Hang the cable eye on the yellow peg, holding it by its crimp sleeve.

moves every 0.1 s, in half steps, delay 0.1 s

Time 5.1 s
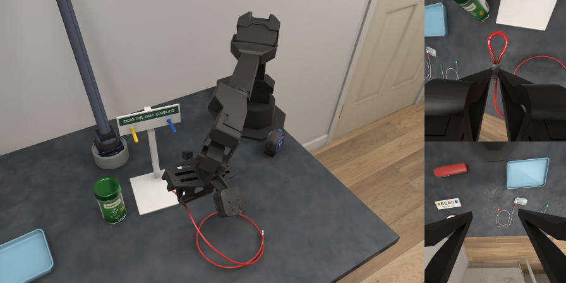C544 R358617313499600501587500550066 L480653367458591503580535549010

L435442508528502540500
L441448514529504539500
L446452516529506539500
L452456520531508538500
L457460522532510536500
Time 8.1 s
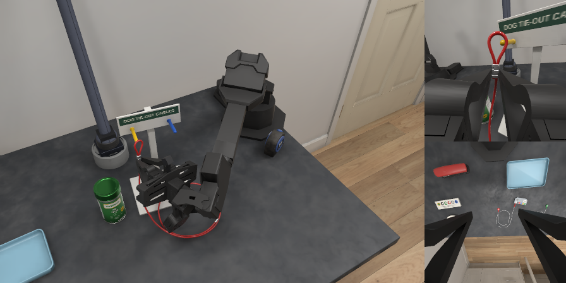C544 R358617313499600501587500550066 L456647392427508568567528569010

L481478549
L479480554
L481482553
L481482549
L485484538
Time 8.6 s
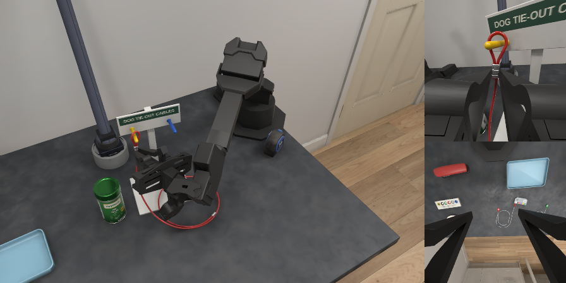C544 R358617313499600501587500550066 L453649401427508568567528568010

L488484527
hold
hold
L499474507
hold
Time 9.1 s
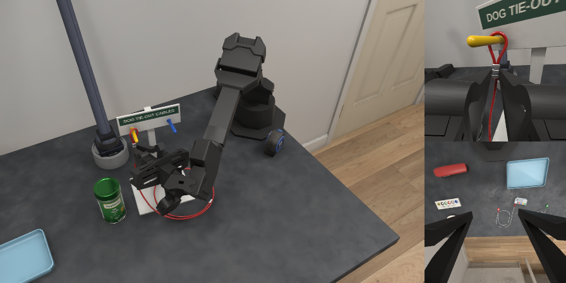C544 R358617313499600501587500550066 L451650405427508568568527568010

L500472504493502503540
L500472504493502503540
L500472504493502503540
hold
hold
hold
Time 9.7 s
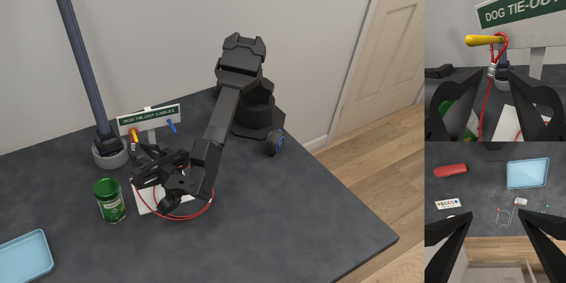C544 R358617313499600501587500550066 L451651405428509568568527568040

hold
hold
L499470503
L506470495
L516470486493500503500
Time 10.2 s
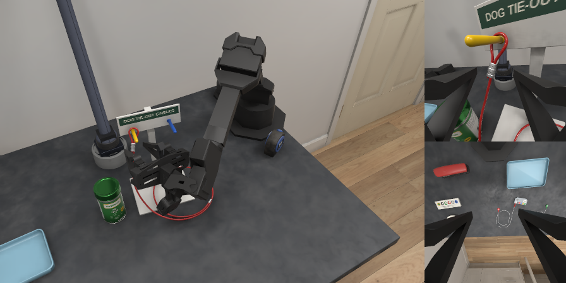C544 R358617313499600501587500550066 L451651405428508568568527568053

L529468471
L543468456
L555464443
L562464438495498503500
L563460440
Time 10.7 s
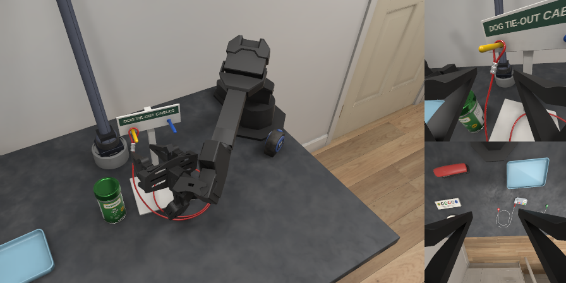C544 R358617313499600501587500550066 L458647399428509568568529568053

L558456444
L549456453
L538458463495500503500
L522466476
L512474488
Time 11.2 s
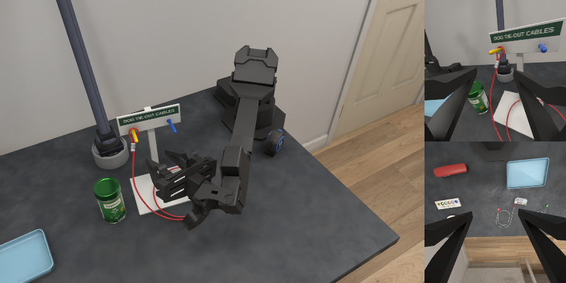C544 R358617313499600501587500550066 L468641389427510568567529568053

hold
hold
hold
hold
hold
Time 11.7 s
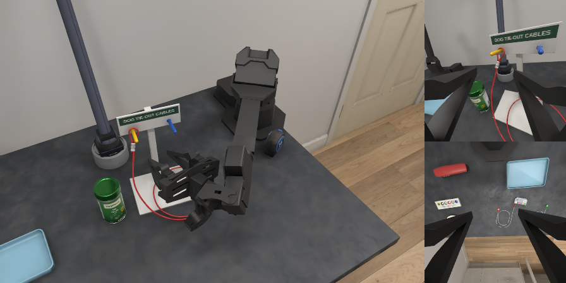C544 R358617313499600501587500550066 L469640388427510567567529568053

hold
hold
hold
hold
hold
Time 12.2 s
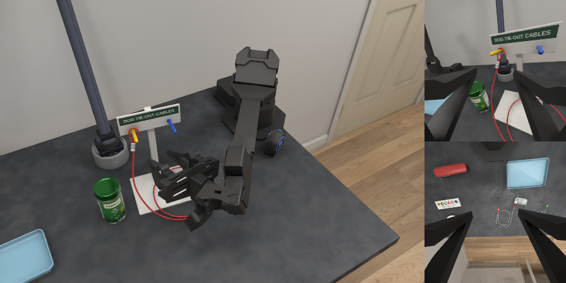C544 R358617313499600501587500550066 L469640388427510567567529568053

done
